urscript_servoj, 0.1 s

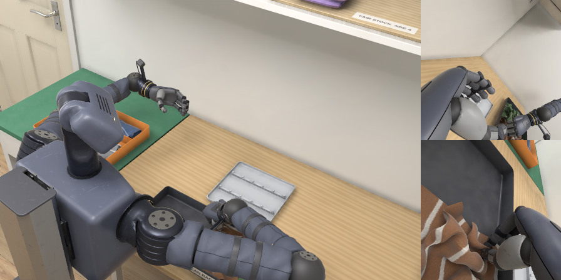R joints 83 67 -109 132 61 -35 -10, 394 -158 32, 25 -5 -97, 19 98 0, 0, tips 15 38 125, 17 52 126, 6 45 63, -10 43 56, -22 42 51. L joints 58 43 -45 65 144 -78 6, 568 181 251, -57 -81 -9, -82 58 0, 52, tips 15 -13 124, 21 -80 125, 4 -80 125, -12 -81 122, -28 -83 109. Torso joints 622. Camera -426 -714 1183, 63 46 -62, 62 -78 5
servoj([1.4516, 1.1736, -1.9022, 2.3107, 1.0666, -0.6021, -0.1680]) # right
rq_move(255) # right
set_thumb([0.015, 0.038, 0.125]) # right
set_index([0.017, 0.052, 0.126]) # right
set_middle([0.006, 0.045, 0.063]) # right
set_ring([-0.010, 0.043, 0.056]) # right
set_little([-0.022, 0.042, 0.051]) # right
servoj([1.0059, 0.7539, -0.7878, 1.1395, 2.5134, -1.3640, 0.1090]) # left
rq_move(117) # left
set_thumb([0.015, -0.013, 0.124]) # left
set_index([0.021, -0.080, 0.125]) # left
set_middle([0.004, -0.080, 0.125]) # left
set_ring([-0.012, -0.081, 0.122]) # left
set_little([-0.028, -0.083, 0.109]) # left
set_torso([0.622])

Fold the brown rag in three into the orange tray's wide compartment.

servoj([1.4743, 1.1819, -1.8920, 2.3232, 1.1029, -0.6197, -0.1801]) # right
set_thumb([0.019, 0.073, 0.107]) # right
set_index([0.023, 0.018, 0.107]) # right
set_ring([-0.010, 0.044, 0.056]) # right
set_little([-0.021, 0.041, 0.052]) # right
rq_move(118) # left
set_little([-0.028, -0.082, 0.109]) # left
